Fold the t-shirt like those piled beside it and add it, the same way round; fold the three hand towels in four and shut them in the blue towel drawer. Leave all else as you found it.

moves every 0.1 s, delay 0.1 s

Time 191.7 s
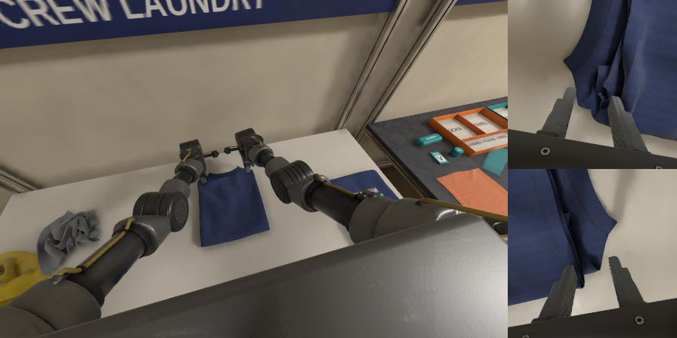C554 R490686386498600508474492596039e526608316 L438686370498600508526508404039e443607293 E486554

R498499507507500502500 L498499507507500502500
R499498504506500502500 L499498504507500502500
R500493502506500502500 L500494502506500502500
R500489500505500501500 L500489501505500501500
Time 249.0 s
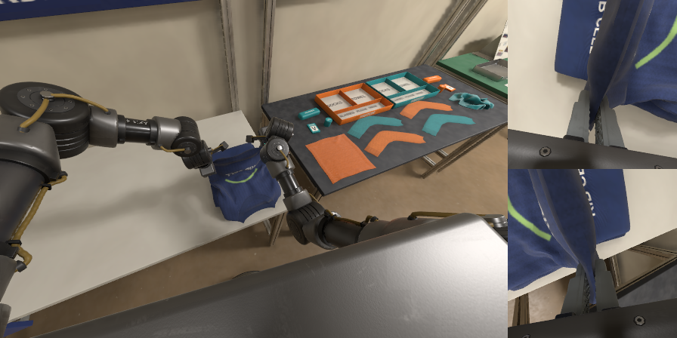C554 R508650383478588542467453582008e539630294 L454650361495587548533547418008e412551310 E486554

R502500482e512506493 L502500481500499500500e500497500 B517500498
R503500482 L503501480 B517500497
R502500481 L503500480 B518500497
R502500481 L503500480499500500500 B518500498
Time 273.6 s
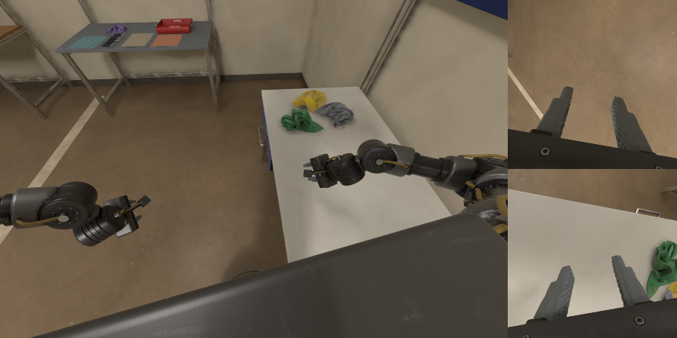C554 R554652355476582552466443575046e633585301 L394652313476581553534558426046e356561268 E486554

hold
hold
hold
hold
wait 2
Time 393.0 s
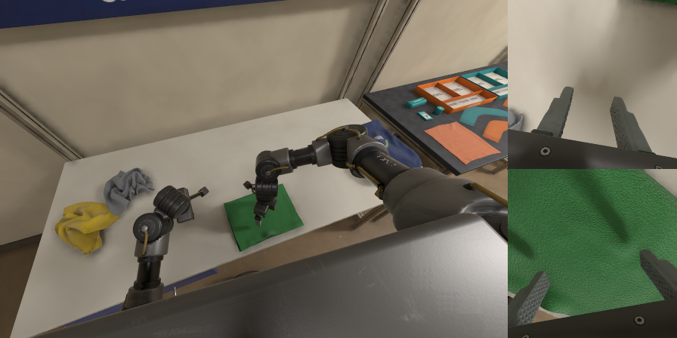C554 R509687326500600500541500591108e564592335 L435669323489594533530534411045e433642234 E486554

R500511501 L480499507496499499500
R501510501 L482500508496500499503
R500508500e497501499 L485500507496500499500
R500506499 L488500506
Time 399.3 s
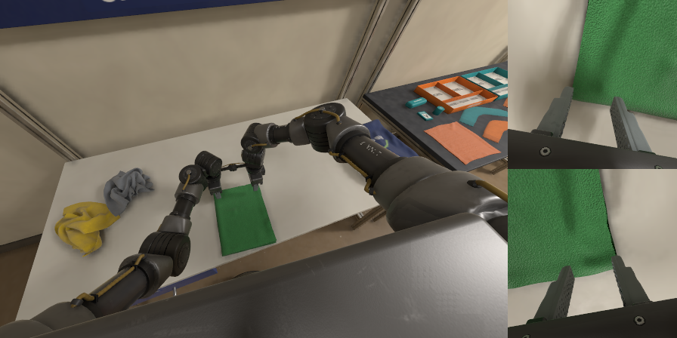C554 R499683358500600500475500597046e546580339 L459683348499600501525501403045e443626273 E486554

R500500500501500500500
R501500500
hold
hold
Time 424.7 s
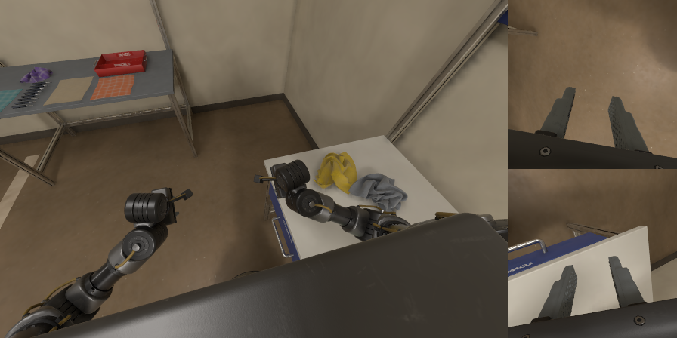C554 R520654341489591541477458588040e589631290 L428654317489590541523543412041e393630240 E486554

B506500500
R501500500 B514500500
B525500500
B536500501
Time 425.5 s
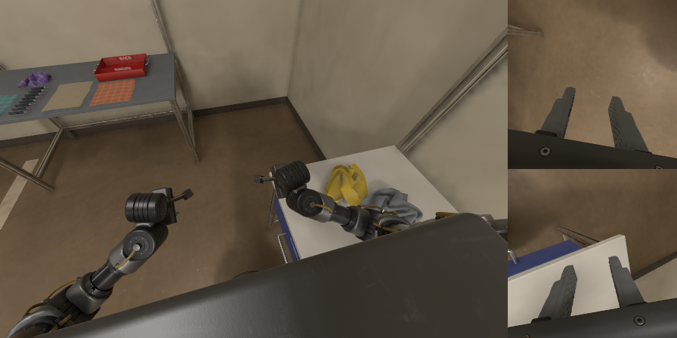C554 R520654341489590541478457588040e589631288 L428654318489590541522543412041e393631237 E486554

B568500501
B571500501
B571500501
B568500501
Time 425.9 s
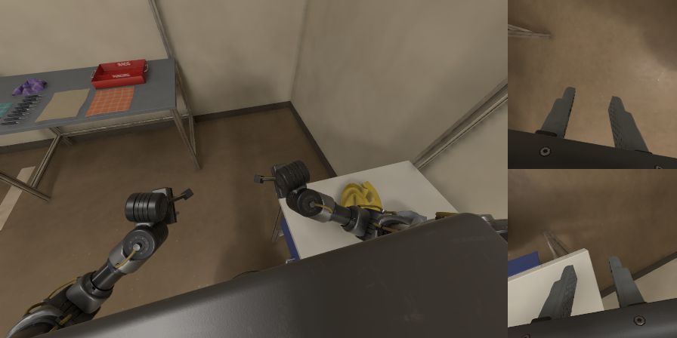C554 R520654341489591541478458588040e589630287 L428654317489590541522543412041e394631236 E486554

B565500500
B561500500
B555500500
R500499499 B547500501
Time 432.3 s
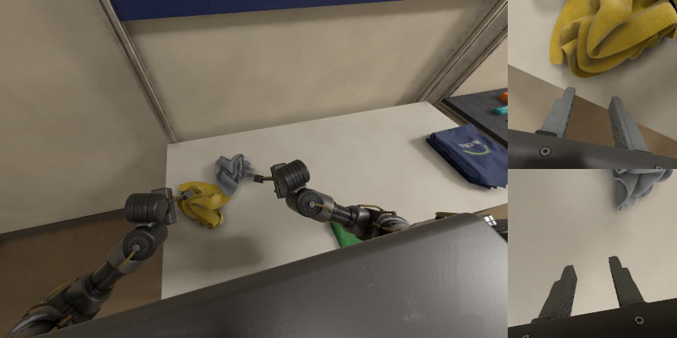C554 R520654341490591541478458588040e590630290 L428654317490590541523543412041e394631241 E486554

R503500500 L502499501
hold
hold
hold
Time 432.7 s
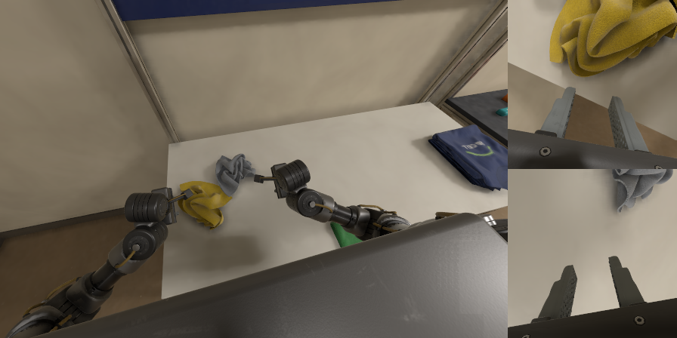C554 R520654341489591541478458588040e588630290 L427654317489590541523543412041e392631239 E486554

L500500500
R500500500
L501500500
hold
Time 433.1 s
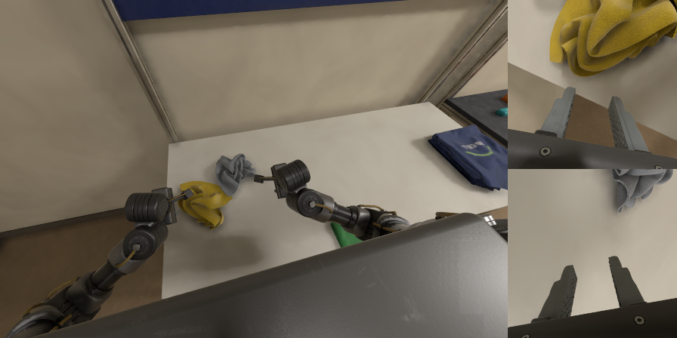C554 R520654341489591541478458588040e588630290 L428654317489590541523543412041e393631240 E486554

hold
hold
R499500500
R497499502501501500500
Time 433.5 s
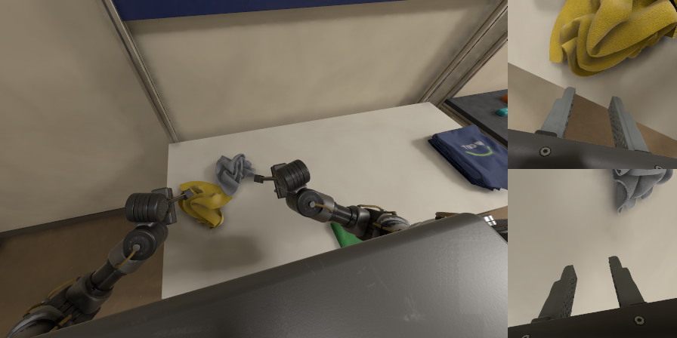C554 R520654341489591541478458588040e588630290 L428654317489590541523543412041e393631240 E486554

R494499506502502501500
R489498509504502502500
R484497512505503503500e491500505
R479495515507503503500e489499509
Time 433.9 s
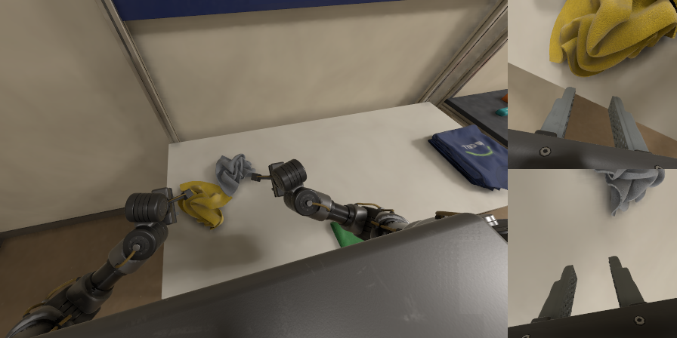C554 R517653343489589544480454587040e587630292 L428654317489590541523543412041e393631240 E486554

R473494517508504505500e487498511
R467493519509504506500e485497513
R462492520510504508500e483496515
R456490519510503510500e481495516
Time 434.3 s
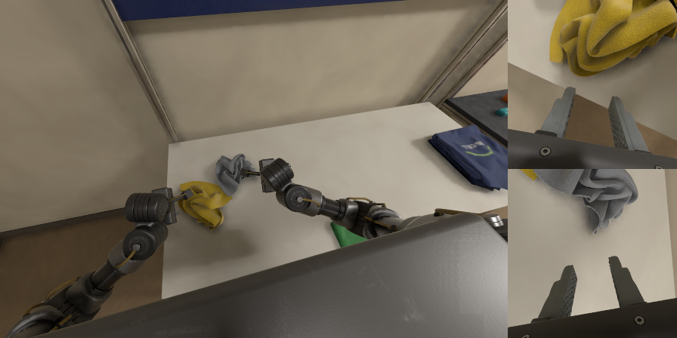C554 R506651350486583554489444582040e582629296 L428654317489590541522543412041e393631240 E486554

R450490517510502513500e479494518
R445489515509501515500e477492518
R441490511507499516500e476491519
R437490506505497517500e474489519
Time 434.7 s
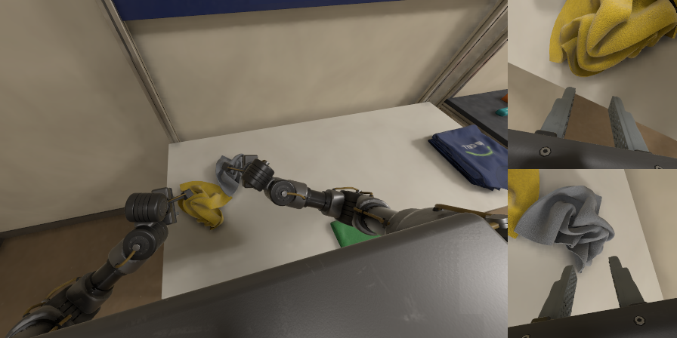C554 R487647357475572565501433575040e574626304 L428654317489590541523543412041e393631240 E486554

R434492501503495518500e473488520
R432495494500494519500e471486520
R435499489496493518500e472484520
R437504483492492516500e471482520
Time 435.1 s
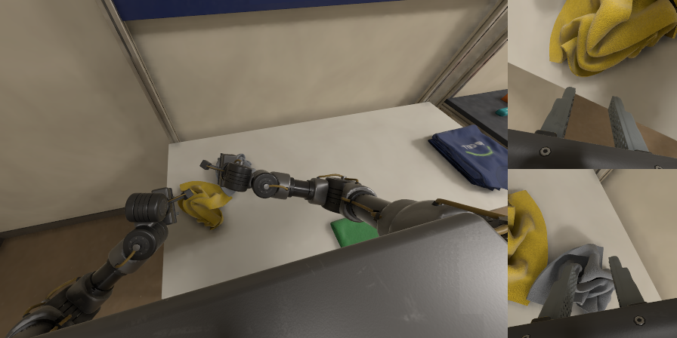C554 R461645357456562565513433573040e564621312 L428654317489590541523543412041e393631240 E486554

R444508479488491514500e472480520
R450513475484491511500e472477519
R460518474481493508500e472475519
R470522473478495504500e472473518
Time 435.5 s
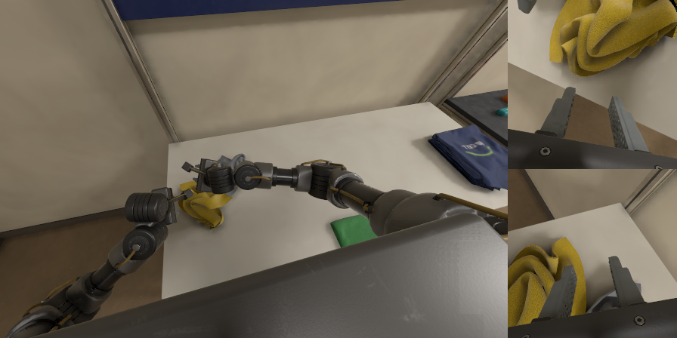C554 R440648349439562550515448584040e552613320 L428654317489590541522543412041e393631240 E486554

R481524475477497500500e473472517
R491525478475500496500e473470516
R501526482475503492500e474470514
R510524486476507489500e474470512
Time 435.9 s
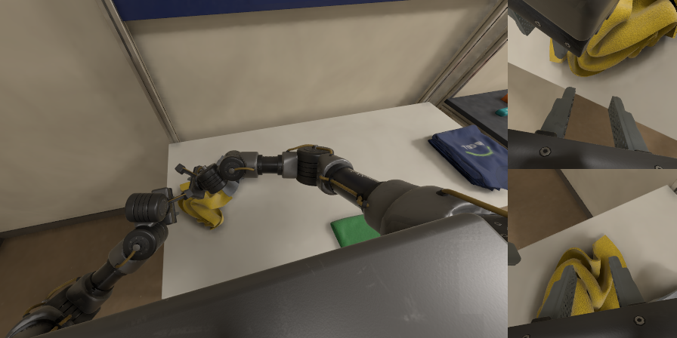C554 R433658340439574528514476596040e542603327 L428654317489590541523543412041e393630240 E486554

R518521491478510486500e475469511
R525517495479513484500e477470509
R528512499482515483500e478472507
R531507502484518483500e479472506
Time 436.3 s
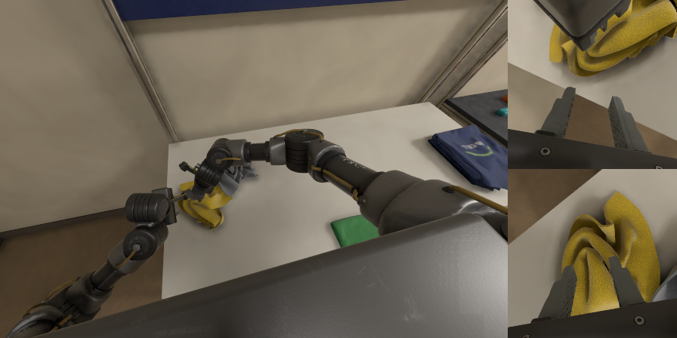C554 R441666337456589511526500597040e533592331 L428654317489590541523543412041e393631240 E486554

R532503505487519483500e481475504
R532499506489519483500e483478502
R531496507492519484500e484478502
R527494507494518486500e486481501
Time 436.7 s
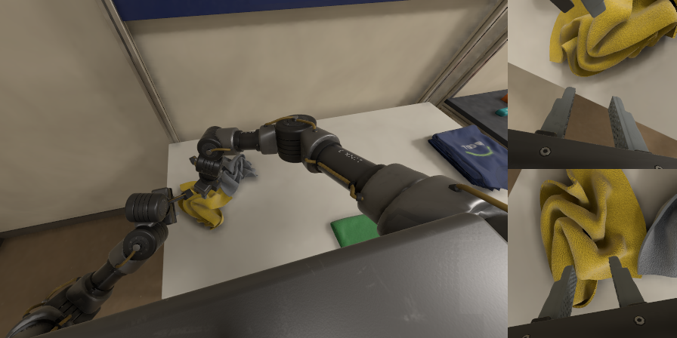C554 R453667339479598504550507586040e526582333 L428654317489590541522543412041e393631240 E486554

R524493506495516488500e488484501
R520493505496513489500e490488499
R516493504498511491500e491489499
R512494504499508494500e493492500
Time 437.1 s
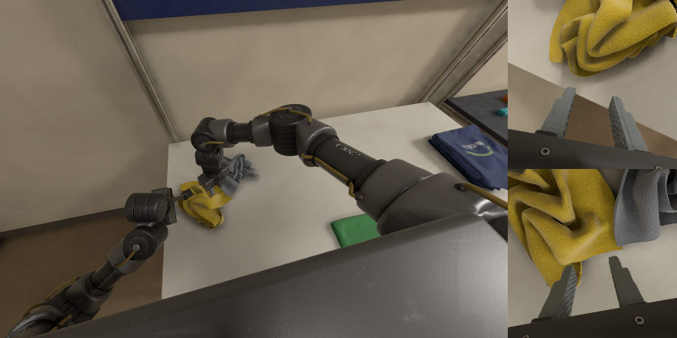C554 R462664341495600500567503574040e522576333 L428654317489590541523543412041e393630240 E486554

R508497502500505496500
hold
R501499500500501499500
hold
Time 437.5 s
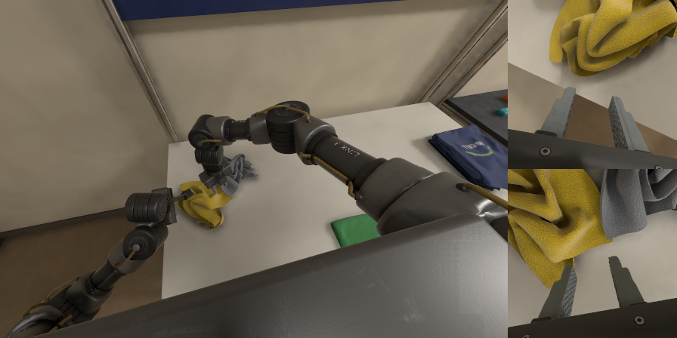C554 R465663342500600500572500569040e520573333 L428654317489590541523543412041e393631240 E486554

hold
hold
L498500506498500500500
L494501515497500499500
L488503529494501498500
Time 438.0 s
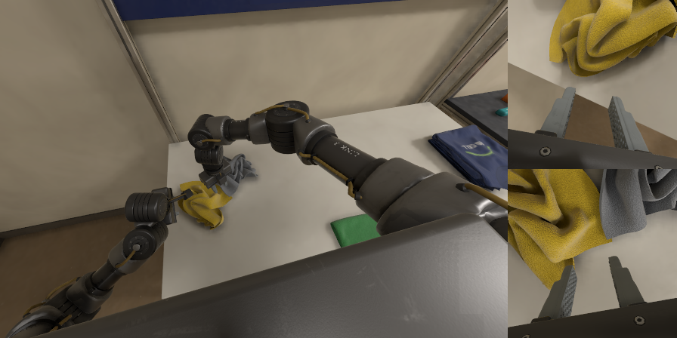C554 R465663342500600500572500569040e520573333 L427654318489591541522542412041e393631240 E486554

L484505539491501498500
L481506547489502498500
L481508550488501498500
L482509551487501497500
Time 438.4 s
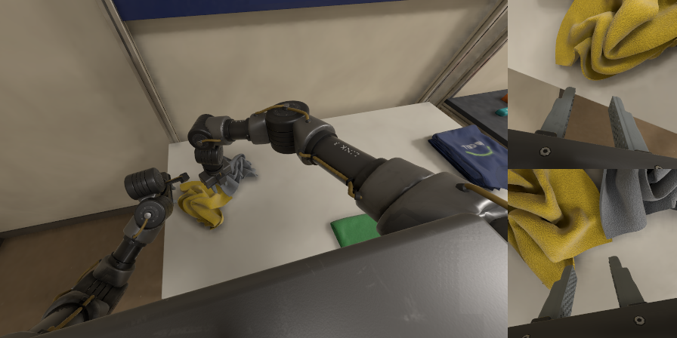C554 R465663342500600500572500569040e520573333 L422655332493595531522532408041e407633251 E486554

L483510551486501497500
L484511549485501497500
L486512545485500498500
L491509534489500498500
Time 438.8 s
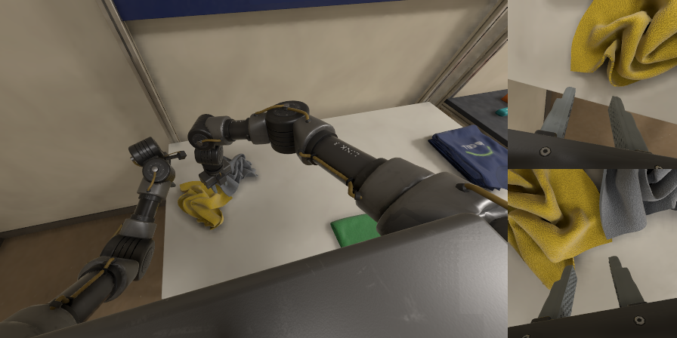C554 R465663342500600500572500569040e520573333 L415660351498599512522512403041e421625273 E486554

L494506523493500499500
L497502511497500500500
hold
hold
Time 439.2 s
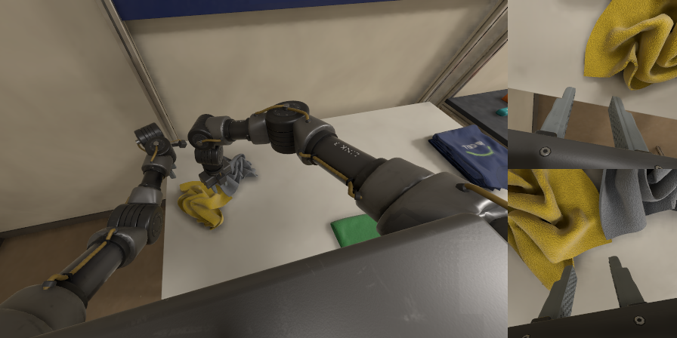C554 R465663342500600500572500569040e520573333 L412663361500600500522500402041e426613287 E486554

hold
R500500500 L500500500500500500500
R500502500 L500502500
R500508500e500508500 L500508500e501506502
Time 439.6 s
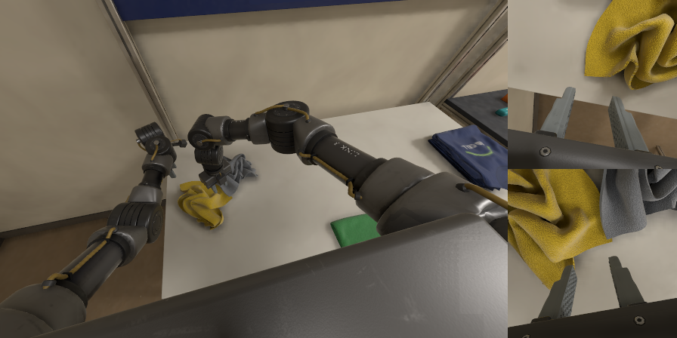C554 R465663342500600500572500569040e520573333 L412663361500600500522500402041e426613288 E486554

R500517499e501517500 L500517500e501515502
R500525500e500524500 L500525500e501523501
R500529501e500527499 L500529501e502524500
R500528501e500526499 L500528500e502523500
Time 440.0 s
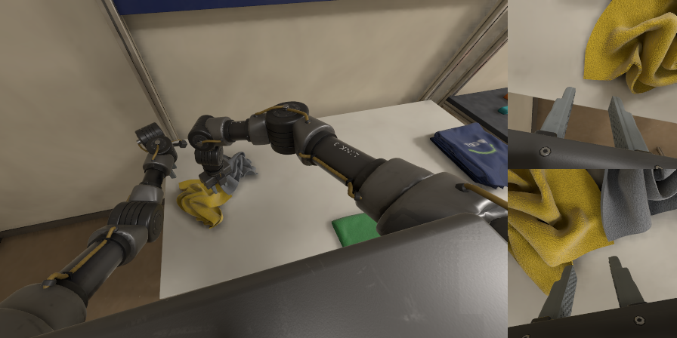C554 R465663342500600500572500569040e520574333 L412663361500600500522500402041e426612289 E486554

R500524499e500524500 L500524500e501523500
R500522499e500522501 L500521500e499523500
R500521499e501522501 L500520500e499524500
R500516500e502519502 L500516500e497522500
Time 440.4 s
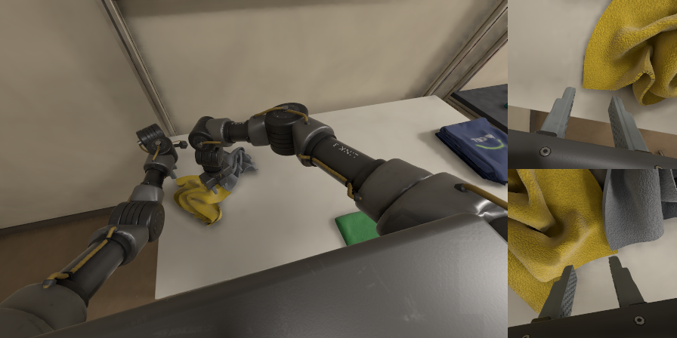C554 R464665342500600500572500569040e520574332 L412664361500600500522500402041e427612288 E486554

L499508500
hold
hold
hold
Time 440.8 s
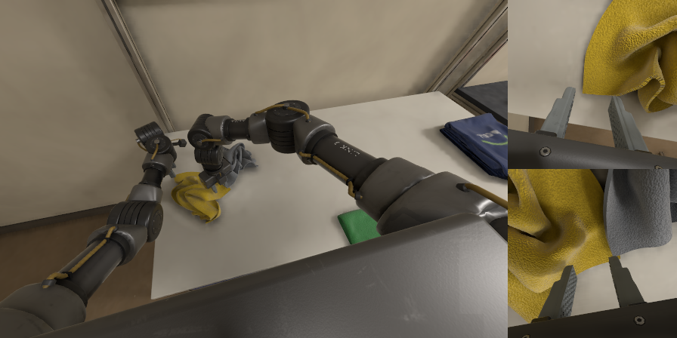C554 R465663342500600500572500569040e520573333 L412663361500600500522500402041e426612288 E486554

hold
R500501501 L501501500
R499504500 L503502499500498500500
R498508499500500501496 L505502497500496500497
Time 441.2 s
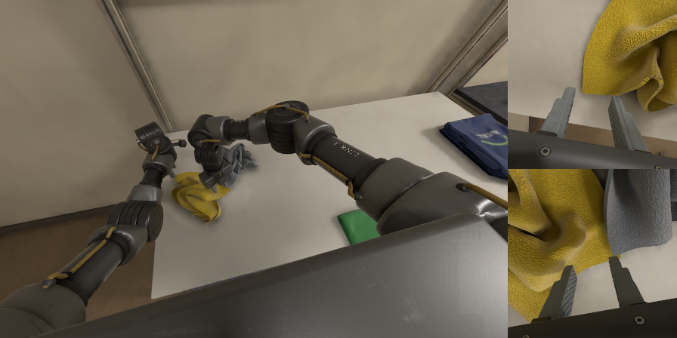C554 R464663342500600500572500569040e520574333 L412663361500600500522500403041e426612288 E486554

R498513498 L506506495500493500500
R499516499 L506510495500491500500
R500519500 L505517496500491500500
R500519500 L502521498500494500500
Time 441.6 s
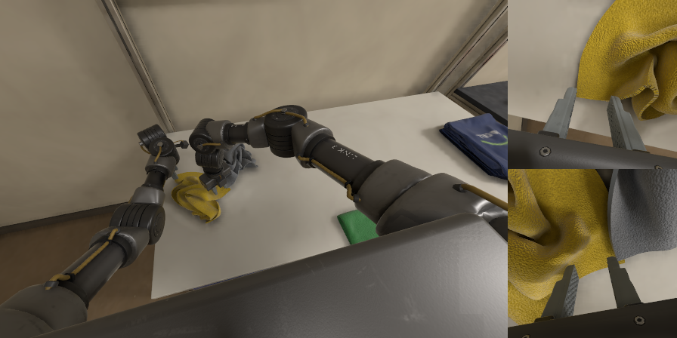C554 R464667341500600500572500569036e519576332 L414665360500600500530500405038e427614287 E486554

R500516500 L501522499500497500500
R500511500 L501519500
R500506500500500500500 L500511500
L500504500500500500497
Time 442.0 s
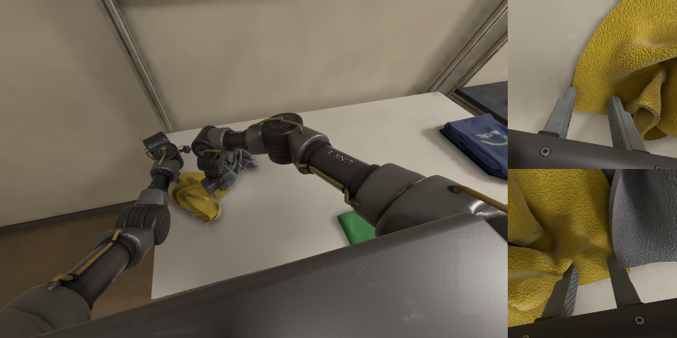C554 R464673341500600500572500569036e518580330 L415673359500600500535500406038e430614287 E486554

L500504500500500500496
L500504500500500500509
hold
hold
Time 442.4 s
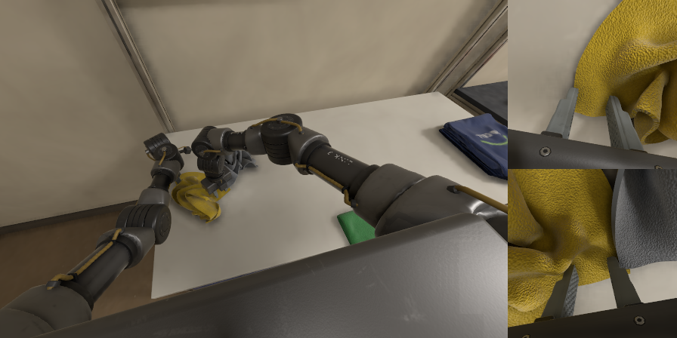C554 R464673342499600500572500569036e517580330 L414673360500600500535500406034e430614288 E486554

hold
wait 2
R500503499499500500496 L500503499499500500496
R499503499
hold
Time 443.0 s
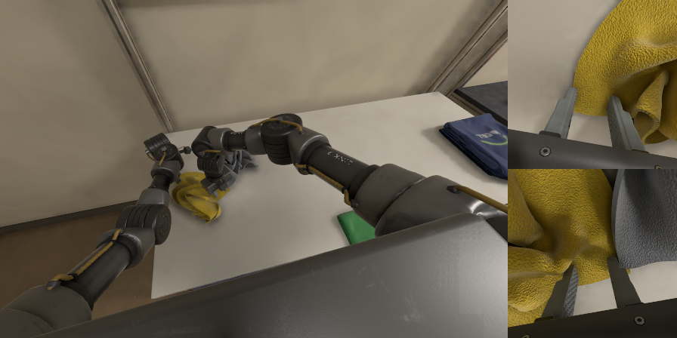C554 R463673342499600500572500569036e517580330 L414673360500600500535500407036e430614288 E486554

R498503498500500500496 L500503499500500500506
L499503499500500500506
R498503498500500500496 L499503499500500500506
R498503498 L499503499500500500506
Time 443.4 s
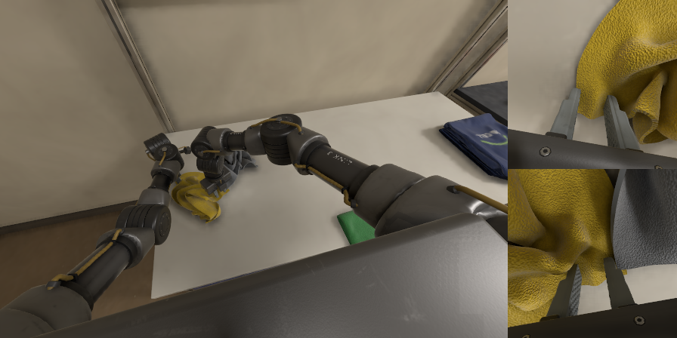C554 R463673341499600500572500569028e517580330 L415673359500600500536500407029e430614287 E486554

R498503498499500499496 L499503499500500500506
R498503498 L499503499500500500506
R498503498500500500496 L499503499500500500506
R498503498 L500503500500500500506
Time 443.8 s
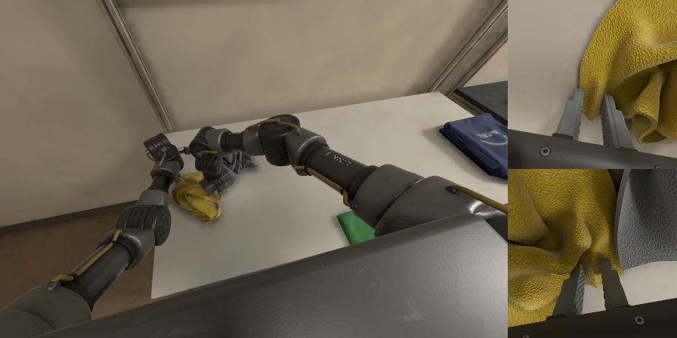C554 R462673341500600500572500569020e516580329 L415673359500600500536500407022e430615287 E486554

R498503498500500500496 L500503500500500500506
R498503498 L500503499500500500506
R498503498499500500497 L499503499500500500506
R498503498 L499503499500500500506
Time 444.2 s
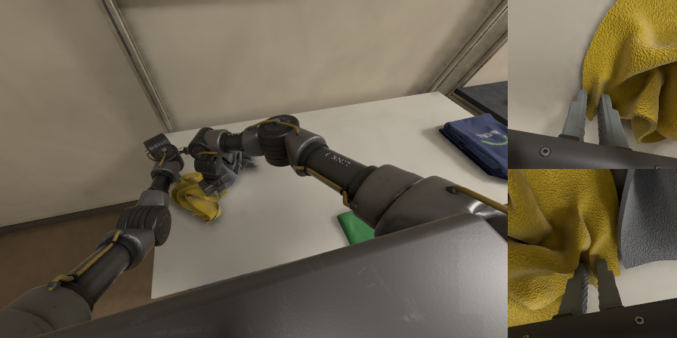C554 R462673340500600500572500569012e515580329 L415673359500600500536500407014e430615287 E486554

R498503498500500500497 L499503499499500500506
L500503499499500500506
L499503500500500500506
R500503499499500500500 L499503500500500500506
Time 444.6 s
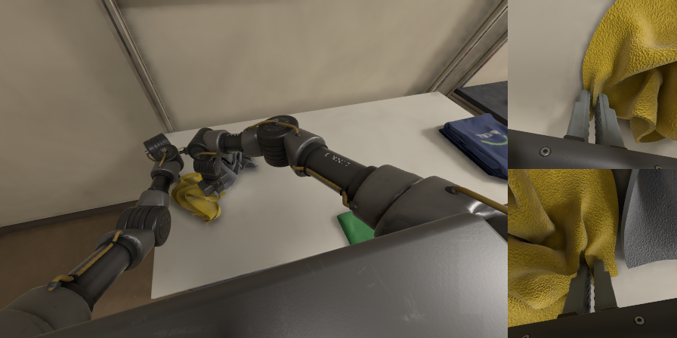C554 R461673340500600500572500569006e515580328 L415673359500600500536500407008e430615287 E486554

R500503499499500500497 L499503500500500500506
L499503500500500501506
R500502500
L499502500500500500506
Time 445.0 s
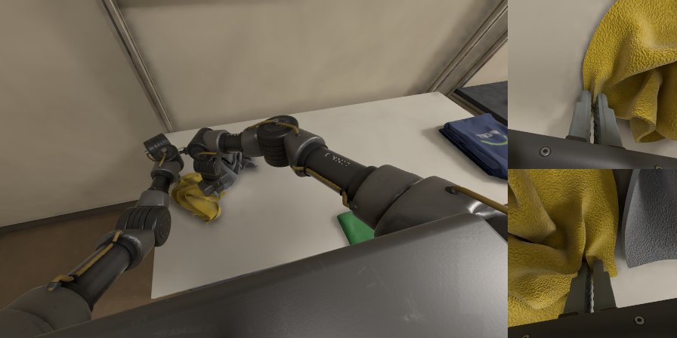C554 R461673339500600500572500569005e515580328 L415673359500600500536500407006e430615287 E486554

hold
R500503500500500500506
hold
hold
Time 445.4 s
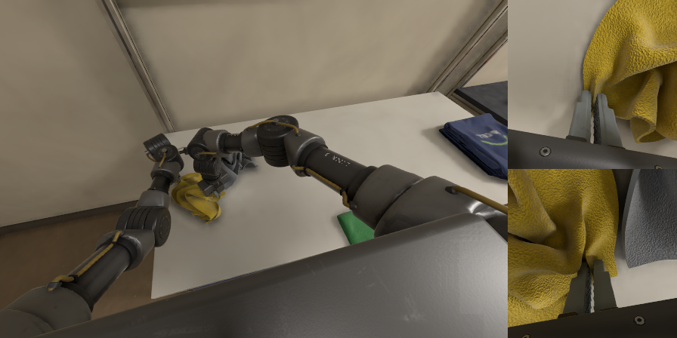C554 R461673339500600500572500569005e515580328 L415673359500600500536500407005e430615286 E486554

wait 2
R501498499500499500500 L499499499
R502493498500497499500 L499495498501501501500
R504483497501493498500 L499487495502502501500
R505472496503490498500e504476511 L499478492503502501500
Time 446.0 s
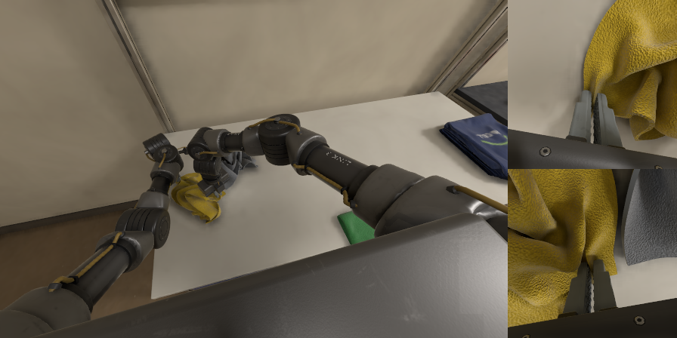C554 R462672338500600500570500571005e516579328 L415672358499600501535501406005e430616285 E486554

R508465496505487497500e503464513 L499469489504503501500
R510464497506484496500e501455512 L499464485506503502500
R511467499507483496500e499457509 L499463481509504503500
R511470500509483496500e498460506 L499463477511504503500e462513472
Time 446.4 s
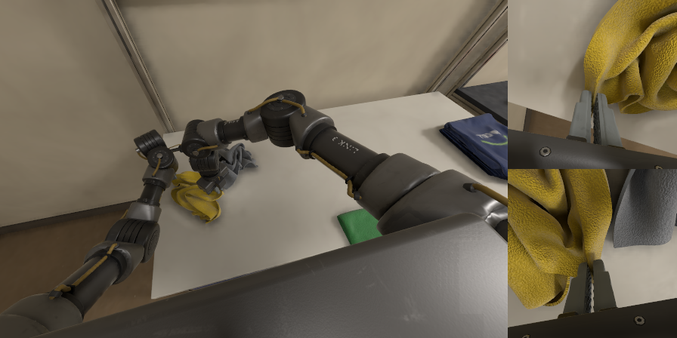C554 R465659338503600508556492583005e517567333 L414660354497600508532509406005e422620279 E486554

R512473501510483495500e498465503 L500462475513505503506e460509471
R511475501510483495500e495467500 L501463474514505503500
R511476502509483496500e496466499 L501463477513505503500e480503481
R511476503509482496500e498467499 L501462481514504503500e468500481
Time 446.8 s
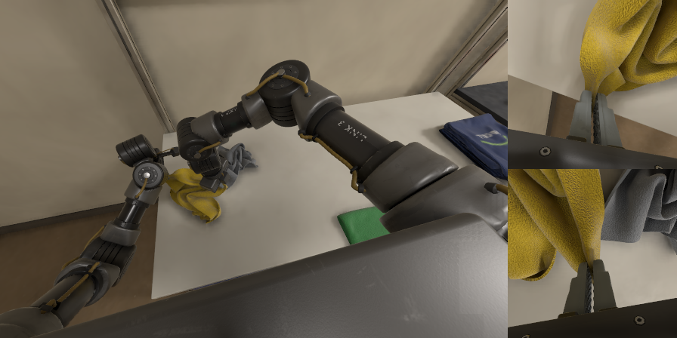C554 R469649338505597522535478591005e517554335 L415646344493596526525527407005e408625268 E486554

R512476504510482496500 L501462488514503504500
R511473505510483496500 L501462493515502504500
R509469507512485497500e499467496 L502460498515501503500
R508466509514486499500e496460492 L503460498515500503500
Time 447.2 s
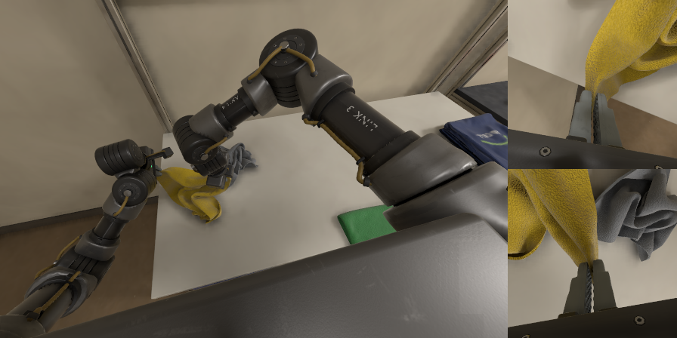C554 R473638340503593535512464593005e517541335 L415631340490589544520545413005e397623262 E486554

R508463512516487500500e496459490 L503459499515500503500
R507460516516488500500e501463492 L502459499516500503500
R506459518516489501500e504468493 L502460500515500503500
R505457519517489501500e504467492 L501459501515500503500
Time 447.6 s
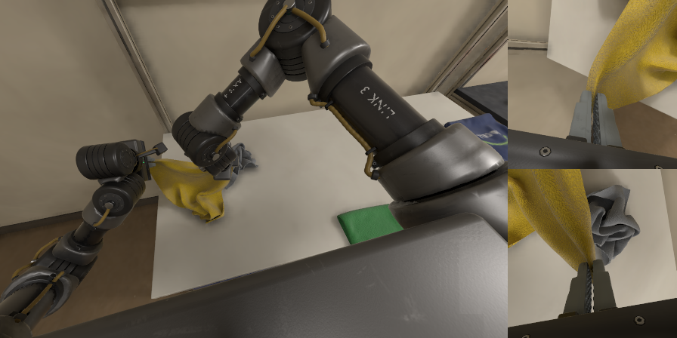C554 R476624345495584554496446584005e516526332 L416615339486578561517563424005e388619262 E486554

R505455516517489501500e499460484 L501457500514501503500
R504451513517489501500e497456479 L501455499515501503500
R503448508517493502500e494459475 L501455497514500503500
R502445505517496502500e487458467 L500453497514500503500
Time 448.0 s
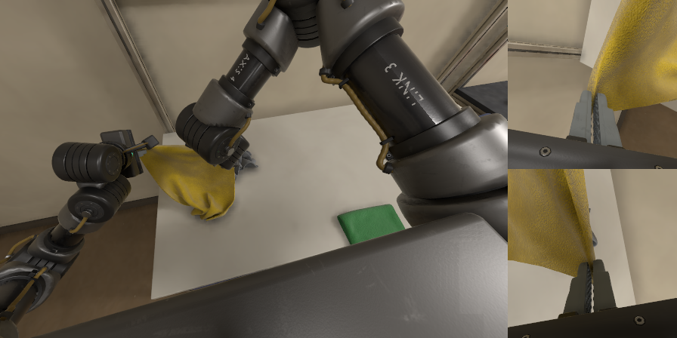C554 R478606351485570570486429569005e517512326 L416598339483564575514577438005e381612263 E486554

R502443504517499503500e482456457 L500453498513500503500
R502442504517500503500 L500455499512500503500
R502448502515501503500 L500461499511500502500
R502456502512501503500e500481482 L501467499509500502500
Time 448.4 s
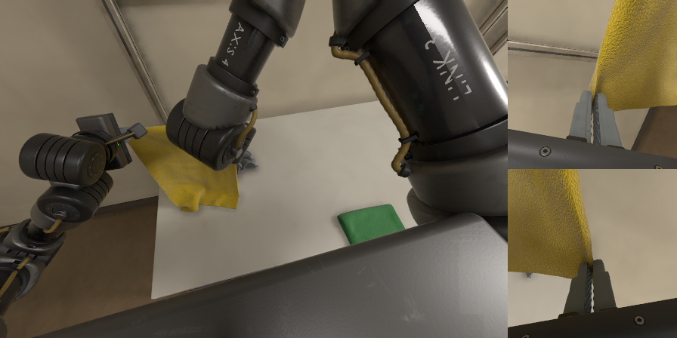C554 R479584352481552583488415551005e513495313 L416581338481550585511587451005e376604268 E486554

R501469502508500502500e503490492 L501477500506500501500
R501480502505500501500e504496499 L501485500504500501500
R500490501e501499500 L501493501
hold
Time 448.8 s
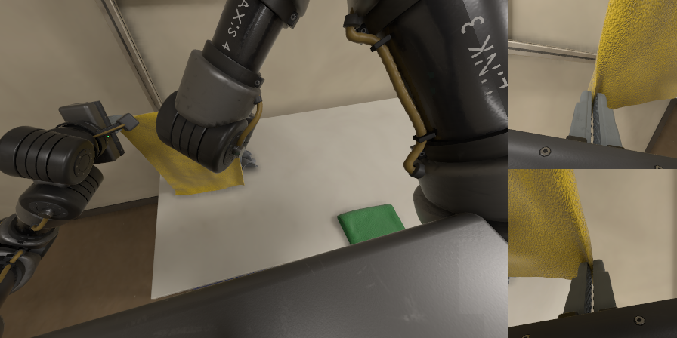C554 R479572352480543588491410542005e513489308 L416572338480543588509590458005e374600270 E486554

R499499499501500500500
hold
hold
L500500500
